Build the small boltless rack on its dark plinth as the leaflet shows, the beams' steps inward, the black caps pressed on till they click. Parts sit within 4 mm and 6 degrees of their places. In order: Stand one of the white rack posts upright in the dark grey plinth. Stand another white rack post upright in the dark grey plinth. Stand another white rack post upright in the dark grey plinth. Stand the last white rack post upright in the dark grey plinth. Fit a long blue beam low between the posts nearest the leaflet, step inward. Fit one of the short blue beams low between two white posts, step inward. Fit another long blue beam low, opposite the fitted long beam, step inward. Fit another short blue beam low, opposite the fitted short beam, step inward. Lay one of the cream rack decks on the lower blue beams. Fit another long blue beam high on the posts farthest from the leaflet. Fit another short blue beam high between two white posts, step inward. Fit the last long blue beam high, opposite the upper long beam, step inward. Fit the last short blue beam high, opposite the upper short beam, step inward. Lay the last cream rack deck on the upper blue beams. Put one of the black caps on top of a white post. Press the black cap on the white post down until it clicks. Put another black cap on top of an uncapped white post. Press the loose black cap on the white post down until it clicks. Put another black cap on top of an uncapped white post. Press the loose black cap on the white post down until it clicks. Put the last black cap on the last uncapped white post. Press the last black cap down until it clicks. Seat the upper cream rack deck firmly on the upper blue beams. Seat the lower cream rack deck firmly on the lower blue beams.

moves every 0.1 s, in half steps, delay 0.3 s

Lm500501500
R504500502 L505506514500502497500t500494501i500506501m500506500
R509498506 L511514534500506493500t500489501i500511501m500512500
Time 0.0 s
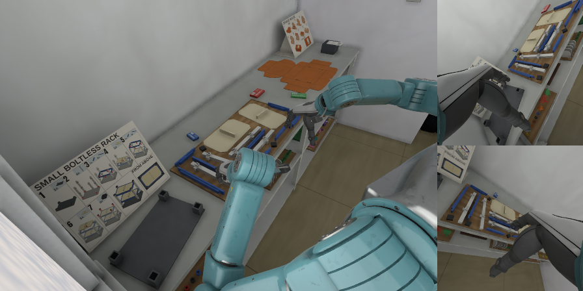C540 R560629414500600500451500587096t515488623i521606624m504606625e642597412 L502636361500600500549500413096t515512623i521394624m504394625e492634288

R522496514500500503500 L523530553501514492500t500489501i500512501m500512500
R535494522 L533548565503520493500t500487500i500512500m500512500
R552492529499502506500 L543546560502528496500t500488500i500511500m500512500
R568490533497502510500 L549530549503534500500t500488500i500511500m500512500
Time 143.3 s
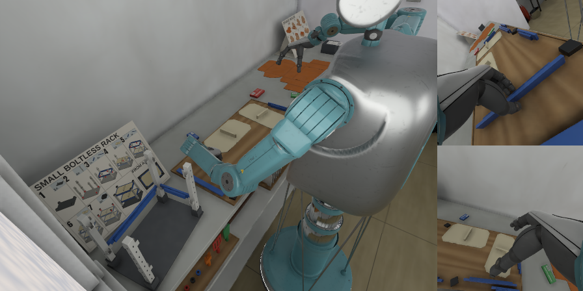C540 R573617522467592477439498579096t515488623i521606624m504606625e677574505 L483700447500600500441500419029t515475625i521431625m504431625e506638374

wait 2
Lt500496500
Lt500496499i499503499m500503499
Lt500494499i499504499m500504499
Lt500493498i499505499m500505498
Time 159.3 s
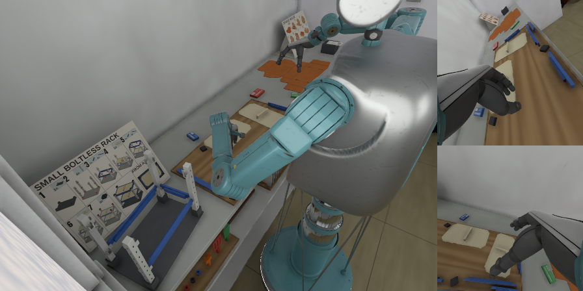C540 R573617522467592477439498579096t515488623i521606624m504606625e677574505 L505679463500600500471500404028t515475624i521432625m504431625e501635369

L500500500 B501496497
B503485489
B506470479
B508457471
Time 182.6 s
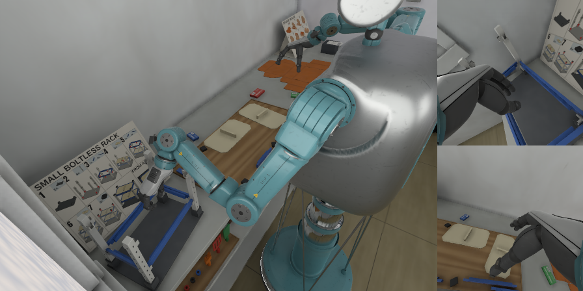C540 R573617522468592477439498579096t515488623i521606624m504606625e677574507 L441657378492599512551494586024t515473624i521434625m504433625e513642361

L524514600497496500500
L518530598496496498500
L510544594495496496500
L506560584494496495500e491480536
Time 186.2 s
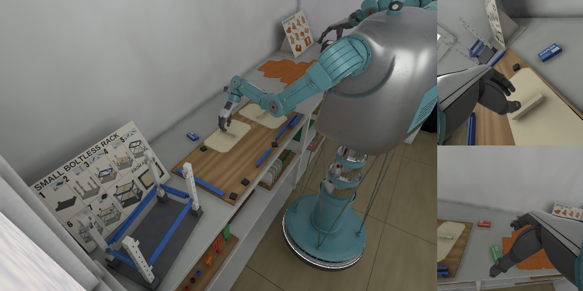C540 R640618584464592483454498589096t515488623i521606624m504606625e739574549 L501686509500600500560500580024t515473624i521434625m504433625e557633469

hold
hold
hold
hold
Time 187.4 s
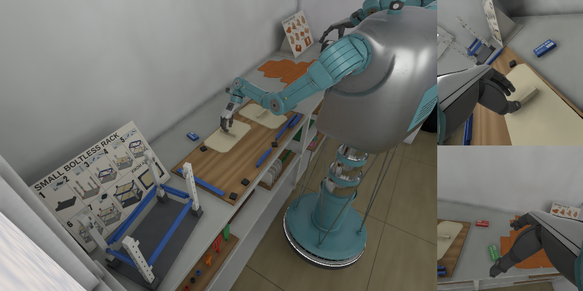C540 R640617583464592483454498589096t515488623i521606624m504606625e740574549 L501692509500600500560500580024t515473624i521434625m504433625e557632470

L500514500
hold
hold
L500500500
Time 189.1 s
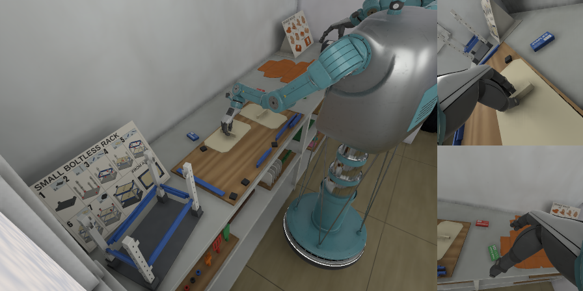C540 R640617583464592483454498589096t515488623i521606624m504606625e740574549 L501697509500600500559500580006t515465625i521444626m504444626e557630471

hold
L500476500
L496452501499500498500
L480440499496500498500
L463440497492498499500
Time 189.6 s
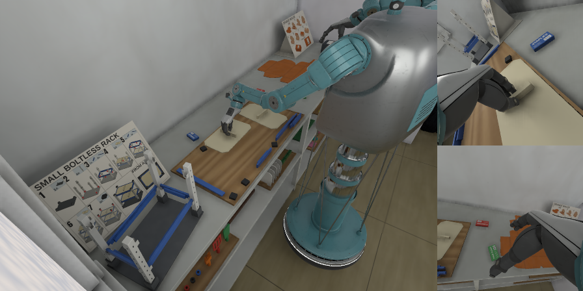C540 R640617583464592483454498589096t515488623i521606624m504606625e740574549 L501697509500600500559500580005t515465625i522445626m504445626e557631471

L439438494489498498500
L424436493490500497500
L420428488493504497500
L424422483494506499500
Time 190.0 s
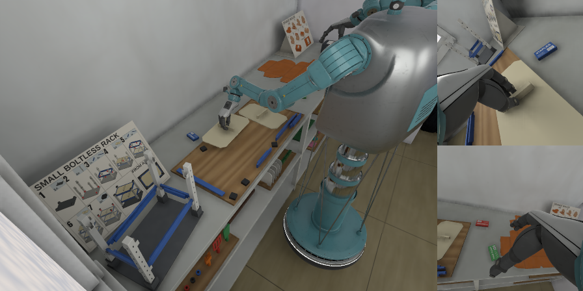C540 R640617583464592483454498589096t515488623i521606624m504606625e740574549 L494683509501600495559503581005t515465625i522445626m504445626e552626473

L427418476494508499500
L428418475497508500500
L430418471497508500500
L434416469500508500500
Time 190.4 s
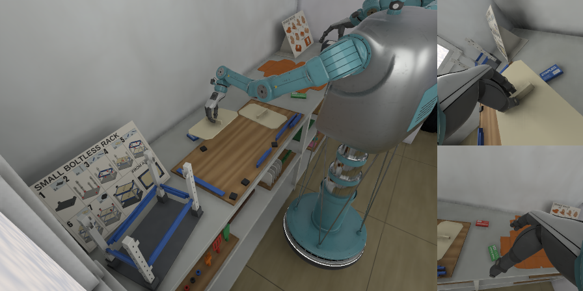C540 R640617583464592483454498589096t515488623i521606624m504606625e740574549 L480670506503600491561506579005t515465625i522445626m504445626e541616474

L434416466500508500500
L437416463503508500500
L440416460503510500500
L442418456504512499500
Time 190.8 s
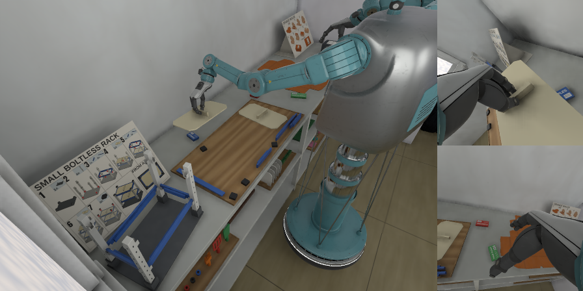C540 R640617583464592483454498589096t515488623i521606624m504606625e740574549 L465653499503599490566506575005t515465625i522445626m504445626e532609471

L451420451506514501500
L461428449508516501500
L474442452511516502500
L482456461511512502500
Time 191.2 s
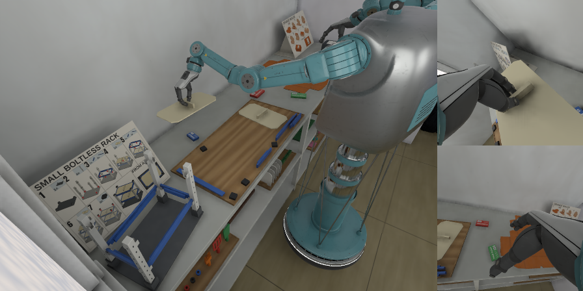C540 R640617583464592483454498589096t515488623i521606624m504606625e740574549 L453635490502600492571504570005t515465625i522445626m504445626e525603466

L491474477507508503500
hold
hold
hold
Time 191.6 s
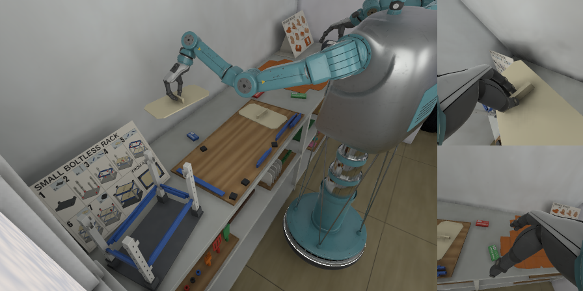C540 R640617583464592483454498589096t515488623i521606624m504606625e740574549 L447624482500600499578500563005t515465625i522444626m504445626e522605459

hold
B499503505
B498511519
B495522537
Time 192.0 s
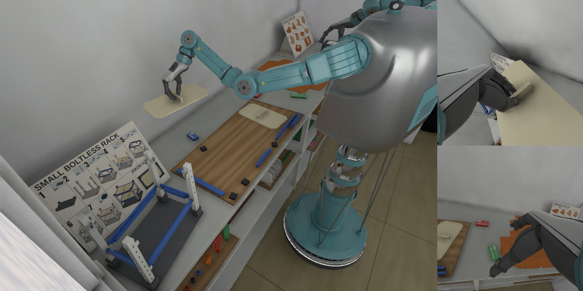C540 R640617583464592483454498589096t515488623i521606624m504606625e740574549 L447624481500600500579500562005t515465625i522444626m504445626e522605458

B493530551
B492533557
B493530553
B494523540
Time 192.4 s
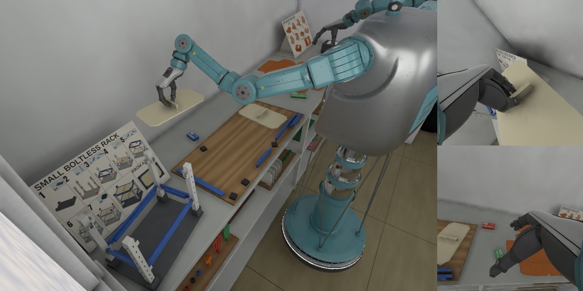C540 R622618576466592479446498584096t515488623i521606624m504606625e724574552 L440624456500600499572501569005t515465625i522444626m504445626e517605440

B497512521
B499506512
B501511520
B500522537
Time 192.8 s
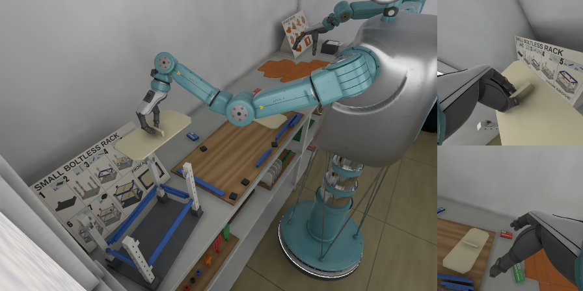C540 R600617564469592476436498577096t515488623i521606624m504606625e705574553 L435624422500600500563500578005t515465625i522444626m504445626e513605417

B500531551
B499534556
B499530551
B500521537
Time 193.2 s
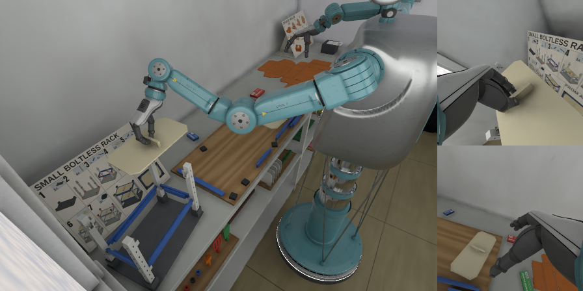C540 R583617555471592472428498570096t515488623i521606624m504606625e688574554 L432624398500600499555500584005t515465625i522444626m504445626e511605399

B500510518
hold
hold
hold
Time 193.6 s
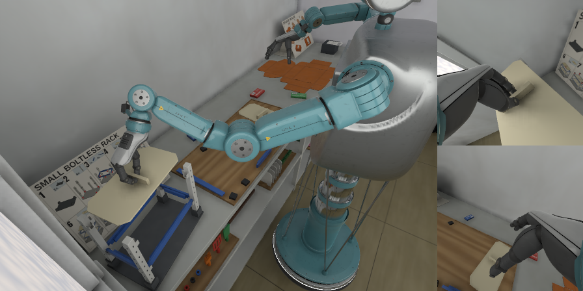C540 R563617541475592470421498561096t515488623i521606624m504606625e668574553 L432624367500600500545500589005t515465625i522444626m504445626e510605378

hold
hold
hold
hold
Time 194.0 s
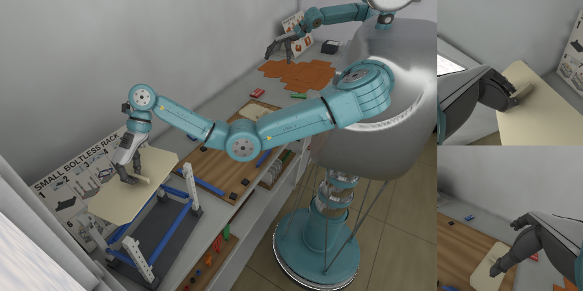C540 R564617542474592469421498561096t515488623i521606624m504606625e669574553 L433624369500600500545500589005t515465625i522444626m504445626e510605379

hold
Le497494475
Le496488456
Le495482452
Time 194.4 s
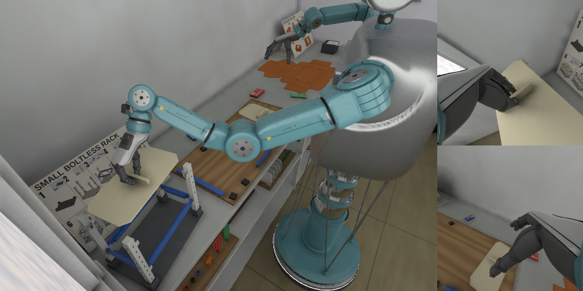C540 R564617542474592469421498561096t515488623i521606624m504606625e669574553 L433624368500600500545500589005t515465625i522444626m504445626e510605379

L500498500e496478456
Le496474459
Le498474462
Le497472465
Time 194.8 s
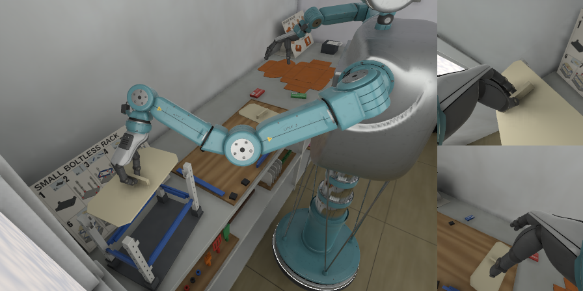C540 R564617542474592469421498561096t515488623i521606624m504606625e669574553 L432623368500600499545501589005t515465625i522444626m504445626e509602370

Le497470468
Le498468470
Le498466472
Le497466478
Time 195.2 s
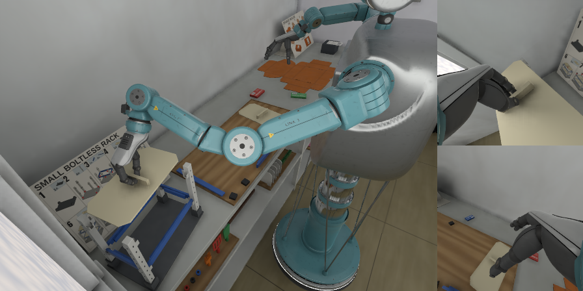C540 R564617542474592469421498561096t515488623i521606624m504606625e669574553 L432624368500600499545501589005t515465625i522444626m504445626e508596363

Le499466478
Le499464481
Le498462484
Le501460484
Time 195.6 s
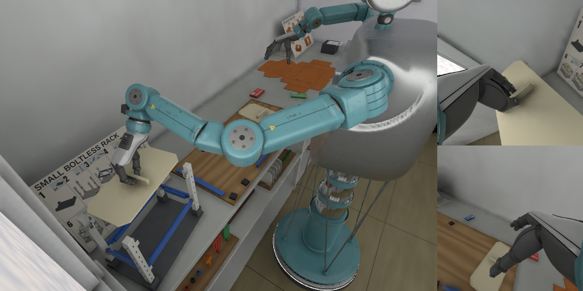C540 R564617542474592469421498561096t515488623i521606624m504606625e669574553 L432624368500600499545501589005t515465625i522444626m504445626e508589358

hold
hold
hold
L504502495498502504500
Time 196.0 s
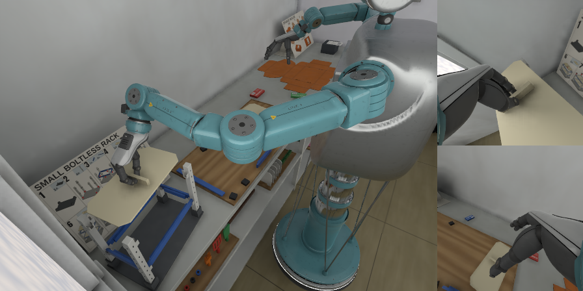C540 R564617542474592469421498561096t515488623i521606624m504606625e669574553 L432624368500600500545500589005t515465625i522444626m504445626e508582355

L505506489497502507500
L503512490
L502514496
L501512502
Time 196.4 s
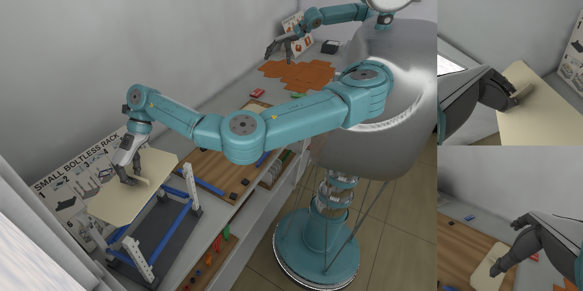C540 R564617542474592469421498561096t515488623i521606624m504606625e669574553 L433624367498600499546502589005t515465625i522444626m504445626e509583353

L501506502
L500502500
hold
L500500500
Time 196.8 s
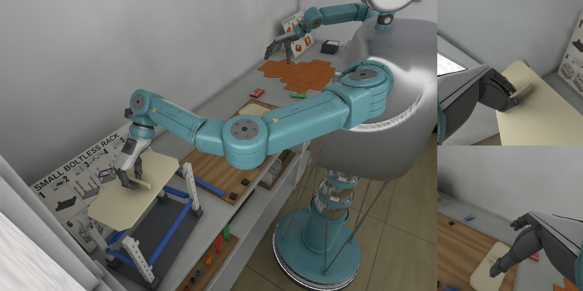C540 R564617542474592469421498561096t515488623i521606624m504606625e669574553 L433627367497600499546503589005t515465625i522444626m504445626e509584352

hold
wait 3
L501520502498502501500
L502540503498502504500
L501554502
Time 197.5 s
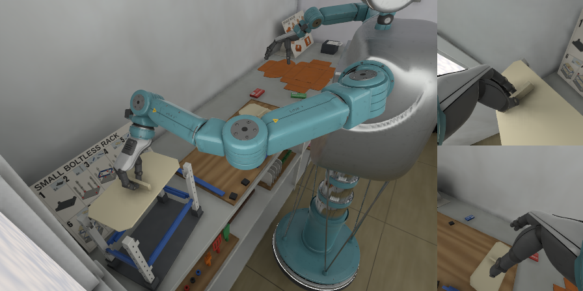C540 R564617542474592469421498561096t515488623i521606624m504606625e669574553 L433627367497600499546503589005t515465625i522444626m504445626e509584352

L500558500e501518504
L500564500e500516507
L500566500
L500574500
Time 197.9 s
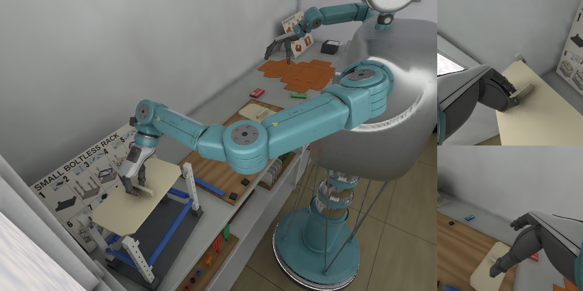C540 R564617542474592469421498561096t515488623i521606624m504606625e669574553 L433637367495600498546504588005t515465625i522444626m504445626e510588352

L500582500
L500586500
L500580500
L500562500
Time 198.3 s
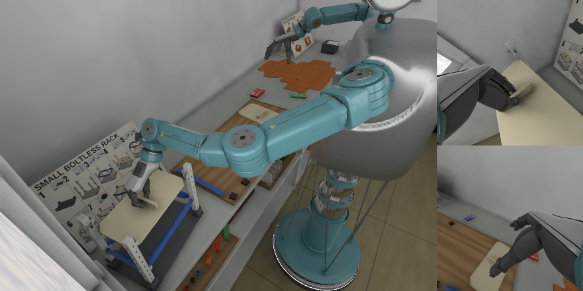C540 R564617542474592469421498561096t515488623i521606624m504606625e669574553 L433653367496600498546504588005t515465625i522444626m504445626e510594355

L500542500
L500524500
L501512502
L500504500
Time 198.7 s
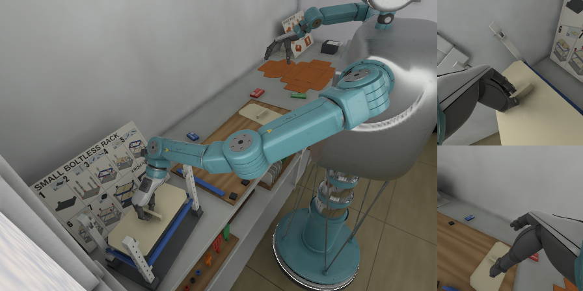C540 R564617542474592469421498561096t515488623i521606624m504606625e669574553 L433667367495600498546504588005t515465625i522444626m504445626e511600359

L500502500
hold
hold
hold
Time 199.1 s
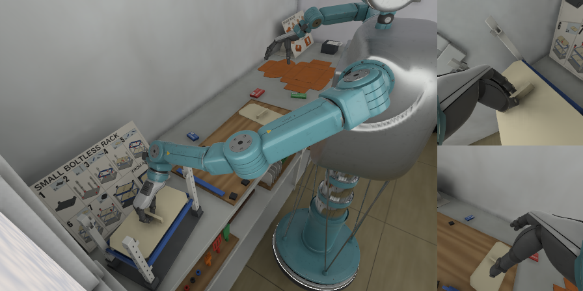C540 R564617542474592469421498561096t515488623i521606624m504606625e669574553 L433669367495600498546504588005t515465625i522444626m504445626e511600360

hold
hold
L499500498
L499502498499498498500
L500506500
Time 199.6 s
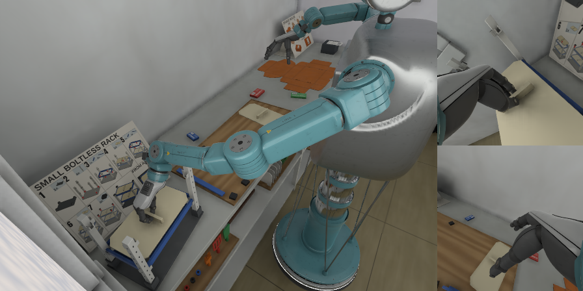C540 R564617542474592469421498561096t515488623i521606624m504606625e669574553 L433669367495600498547504588005t515465625i522444626m504445626e511601360

L501508502
L501508502
L500508500
L500506500500498500500
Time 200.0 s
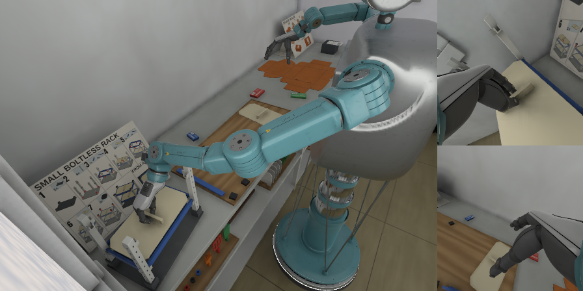C540 R564617542474592469421498561096t515488623i521606624m504606625e669574553 L433670367496600497546504589005t515465625i522444626m504445626e511601362

L502504499500496500500
L502500499500494500500
L502500499500494500500
hold
